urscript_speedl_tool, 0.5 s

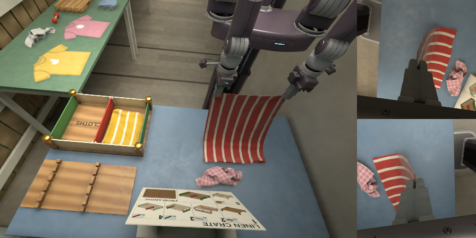R 199 517 484, -1 100 1, 6 -1 100, 2. L 496 500 471, 0 100 -1, -5 -1 -100, 2. Base. Camera 1644, 5 83 55, 100 -6 0

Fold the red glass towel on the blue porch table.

speedl(in_tool([0.000, 0.080, 0.081, 0.01, -0.01, 0.00]), a=5) # right
rq_move(255) # right
speedl(in_tool([0.000, -0.079, 0.080, 0.00, 0.00, 0.00]), a=5) # left
rq_move(240) # left
set_base([0.000, 0.000, 0.000])
